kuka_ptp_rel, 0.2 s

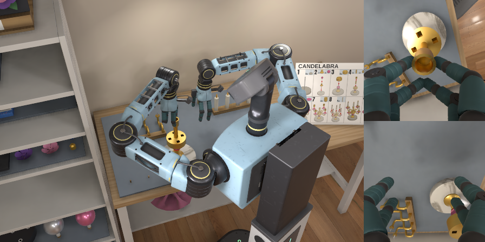R joints 106 45 -104 108 100 -79 -94, 462 -139 178, 4 9 -100, -91 42 0, 88, tips 19 -52 131, 19 52 132, -19 51 131, -19 -52 132. L joints 100 26 -84 98 -80 99 -153, 440 52 251, 0 0 -100, -69 72 0, 22, tips 18 19 130, 19 -20 130, -19 -6 126, -19 4 126. Torso joints 644. Base. Camera -455 731 1285, 57 -47 -68, -65 -76 -3

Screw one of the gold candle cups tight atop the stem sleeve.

R: PTP_REL {A1 -0.03, A2 -0.02, A3 -0.03, A4 0.04, A5 -0.05, A6 0.05, A7 0.06}
R: GRIP(88.7)
L: PTP_REL {A1 -0.16, A2 -0.43, A3 0.05, A4 -0.51, A5 -0.39, A6 -0.04, A7 -7.49}
L: GRIP(7.8)
